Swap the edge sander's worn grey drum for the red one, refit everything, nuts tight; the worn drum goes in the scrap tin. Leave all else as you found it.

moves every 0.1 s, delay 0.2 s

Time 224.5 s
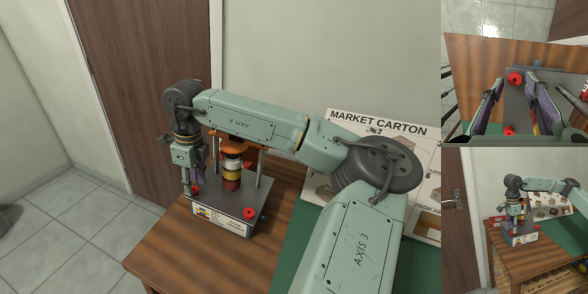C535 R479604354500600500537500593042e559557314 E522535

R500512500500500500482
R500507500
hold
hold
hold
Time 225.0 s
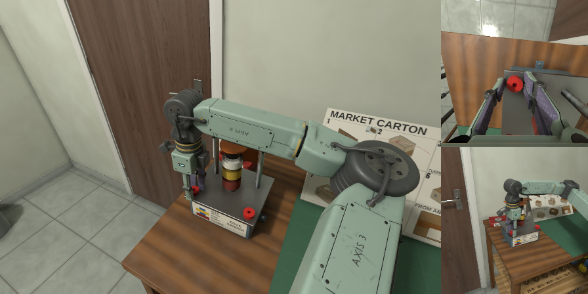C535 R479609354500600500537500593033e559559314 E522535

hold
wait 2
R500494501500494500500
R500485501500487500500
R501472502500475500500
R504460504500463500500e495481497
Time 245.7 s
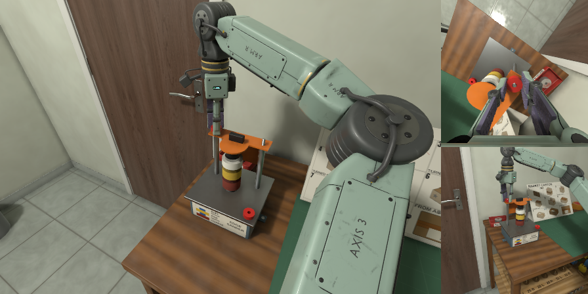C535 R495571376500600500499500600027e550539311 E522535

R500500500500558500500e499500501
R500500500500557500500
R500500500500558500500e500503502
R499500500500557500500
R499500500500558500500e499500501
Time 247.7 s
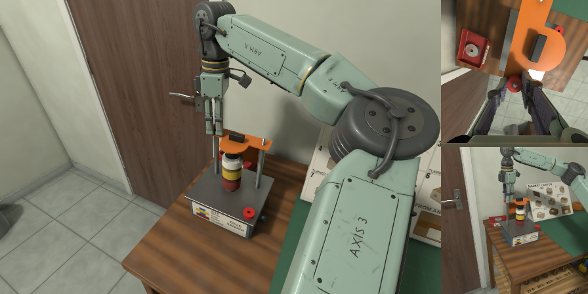C535 R495571376500600499480500402027e549537310 E522535

hold
hold
R500500500
hold
R500499500500498500500
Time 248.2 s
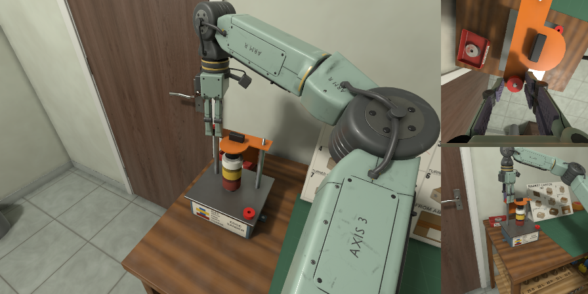C535 R495571376500600499479500402040e549537310 E522535

R500494500500491500500
R501487498500481500500
R503480494500465500503
R505477488500452500500
R511483478500446500500e515507494
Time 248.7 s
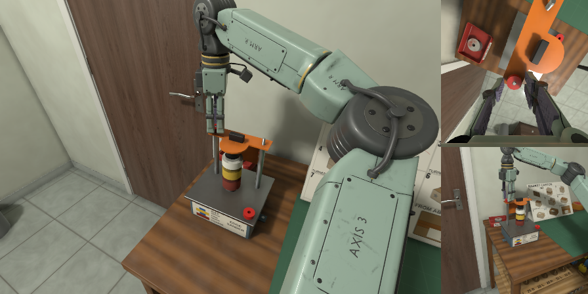C535 R495567376500600500499500400040e549536310 E522535

R516494469500446500500e527514489
R522506459500446500500e538517480
R525516452500448500500e543514469
R525524451499447500500e542511462
R524530453499445500500e538513461
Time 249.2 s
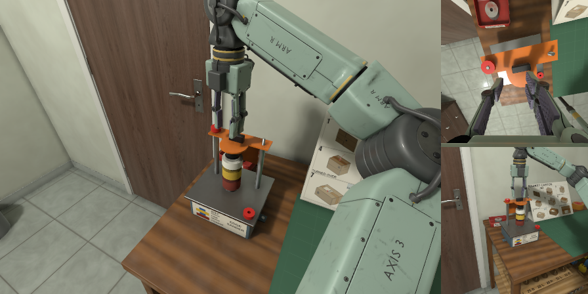C535 R503563360500600501583501444043e559541305 E522535

R519535461499445500500e532514464
R516542467499444500500e527513466
R512547475498444499500e522517474
R509550482499447500500e517522482
R505547490499454500500e513518487
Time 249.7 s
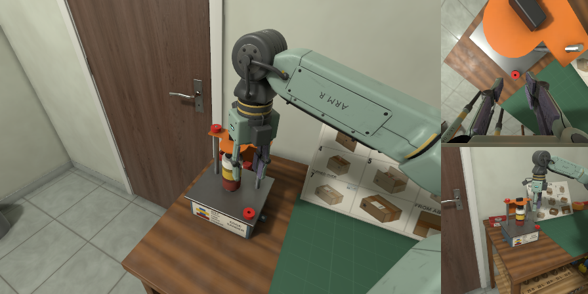C535 R514582339500600501591500541043e579548285 E522535

R502540495499464500500e508511492
R500527498500480500500e504508497
R500517499500492500500
R500508500
hold
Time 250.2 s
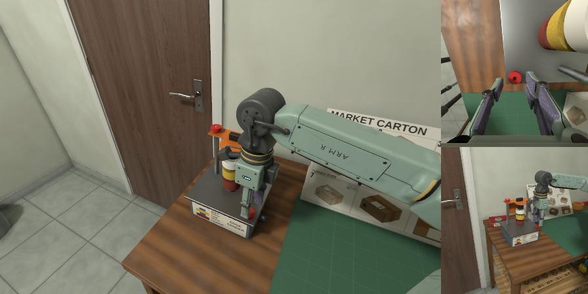C535 R516603335500600500548500588043e585556279 E522535

R500500500
hold
R500501500
R500505500
R500510500
R500513501
R500513501500500500481
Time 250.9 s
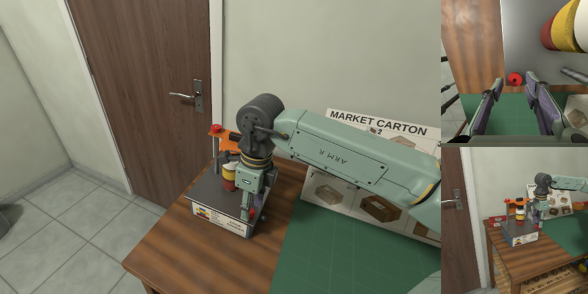C535 R516605335500600500548500588043e586558279 E522535

R500508500
hold
hold
hold
hold
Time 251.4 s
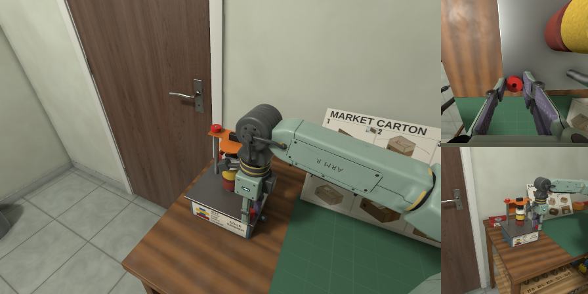C535 R516610335500600500548500588029e586560279 E522535

hold
hold
R500494500500494500500
R500485501500486500500
R500472503500473500500e496491503
R502460505500460500500e494483502
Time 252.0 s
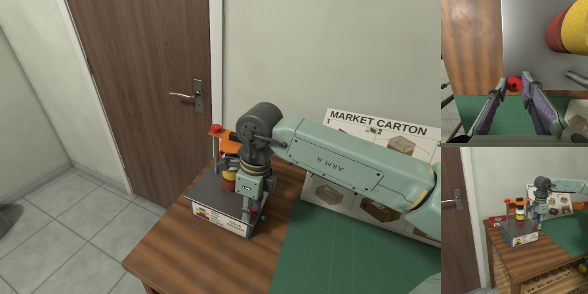C535 R516608335500600500542500591027e586560279 E522535

R503452509500451500500e491476503
R505448514500446500500e488477508
R507449520500445499500e487489518
R509450525500444499500e485498527
R511452531500445499500e481494529
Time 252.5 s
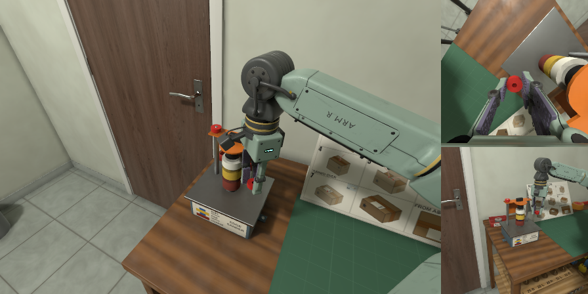C535 R518584340500600500463500593027e583551281 E522535

R512456533500448500500e479479519
R511464531500453499500e479471510
R510475527501458499500e482475506
R508491521501455499500e489489506
R506505515501452500500e497503506
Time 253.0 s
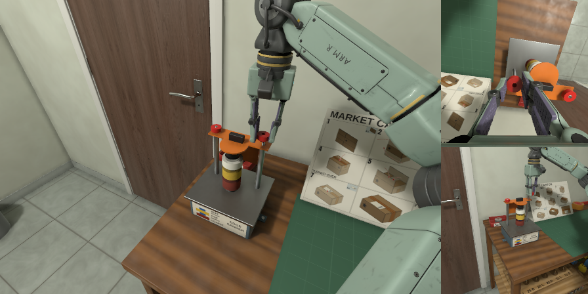C535 R523562355499600499403500525027e573544292 E522535

R503513509501461500500e502510505
R501515503500475500500
R500510500500488499500
hold
hold
